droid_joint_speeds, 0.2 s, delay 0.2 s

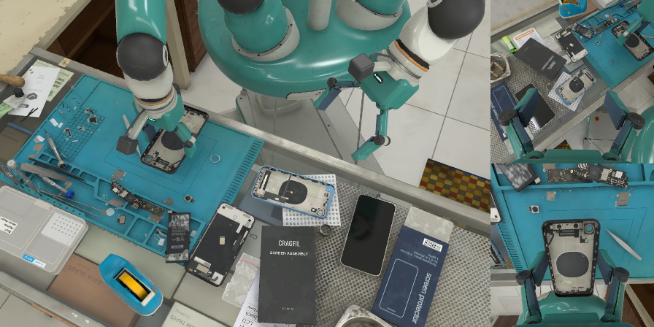R joints 31 4 114 -21 54 24, 338 -437 68, 0 0 -100, -70 -71 0, 75. L joints -35 40 77 19 48 -58, 500 -187 194, 8 -65 -75, -99 -15 2, 96. Torso joints 443. Camera 848 -438 802, -49 14 -86, 33 94 -4

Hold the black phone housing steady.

[-0.23, 0.23, -0.48, 0.01, 0.31, 0.64, 0.32, 0.13, 0.16, 0.23, 1.36, -0.26, -1.33, 0.00, 0.000]
